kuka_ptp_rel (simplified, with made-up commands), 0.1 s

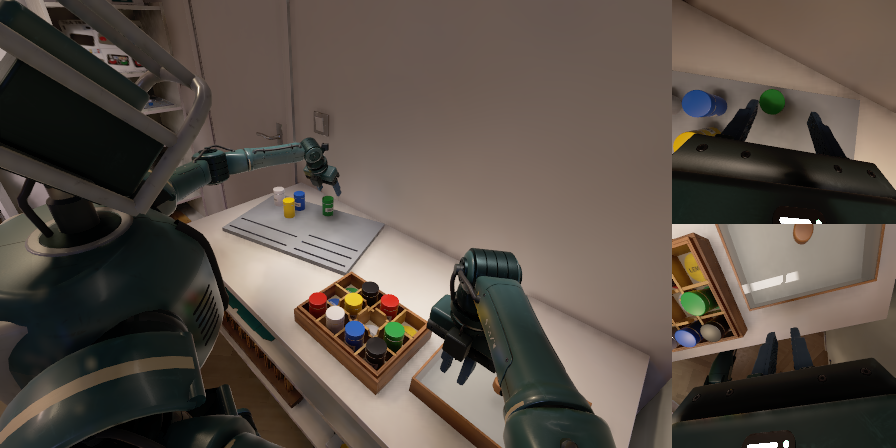R joints 102 48 -101 101 -83 87 -143, 468 -223 1012, 0 0 -100, 26 -97 0, 20. L joints 77 55 -74 58 64 -64 34, 634 535 974, 45 25 -86, 48 -88 0, 70. Torso joints 418. Base. Camera 127 -414 1500, 42 74 -53, 88 -48 2

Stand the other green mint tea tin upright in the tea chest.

R: PTP_REL {A1 0.02, A2 0.02, A3 0.00, A4 0.05, A5 0.00, A6 0.00, A7 0.03}
L: PTP_REL {A1 -0.52, A2 -0.66, A3 0.29, A4 -2.39, A5 0.46, A6 1.38, A7 -1.64}
